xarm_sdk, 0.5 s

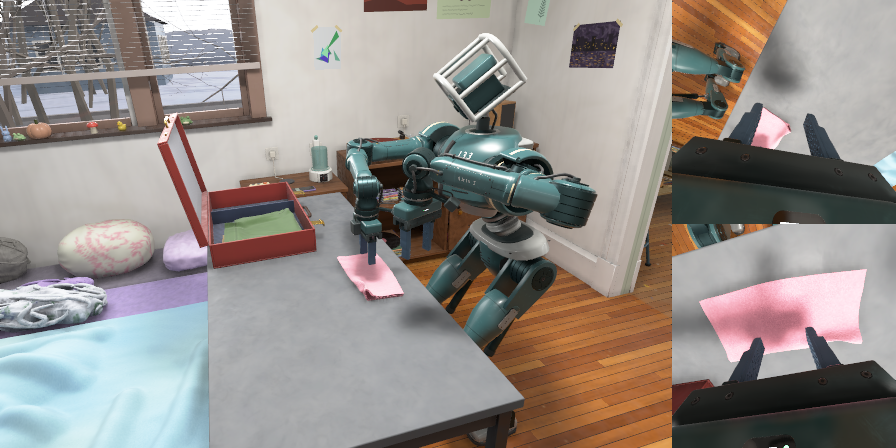R 438 89 75, 0 -1 -100, 0 100 -1, 59. L 394 313 193, 0 0 -100, 94 34 0, 59. Base. Camera 807 1139 666, -24 -88 -40, -96 28 -5
right.set_servo_cartesian([437.6, 89.0, 74.9, -179.4, -0.1, -179.8])
right.set_gripper_position(454)
left.set_servo_cartesian([393.6, 313.0, 193.3, 179.8, -0.2, 109.9])
left.set_gripper_position(453)
base.move(0.0, 0.0, 0.0)

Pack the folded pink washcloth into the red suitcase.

right.set_servo_cartesian([435.2, 89.0, 43.1, -179.4, -0.1, -180.2])
right.set_gripper_position(497)
left.set_servo_cartesian([393.6, 313.0, 193.2, 179.8, -0.2, 109.8])
base.move(0.2, 0.1, 0.0)
